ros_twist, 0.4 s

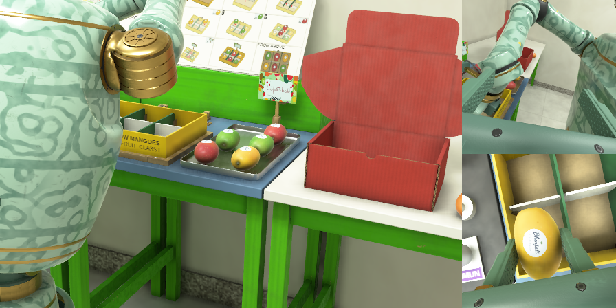R 507 74 888, 41 -4 -91, -12 -99 -1, 53. L 346 195 1117, 2 -100 -7, -100 -2 0, 110. Base. Camera -939 -695 1334, 91 25 -34, 28 -96 4

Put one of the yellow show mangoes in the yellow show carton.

right_twist: {linear: {x: 0.009, y: -0.001, z: -0.078}, angular: {x: -0.03, y: 0.00, z: 0.00}}
right_gripper: {position: 0.049}
left_twist: {linear: {x: 0.000, y: 0.000, z: 0.000}, angular: {x: 0.00, y: 0.00, z: 0.00}}
left_gripper: {position: 0.110}
cmd_vel: {linear: {x: 0.000, y: 0.000}, angular: {z: 0.000}}
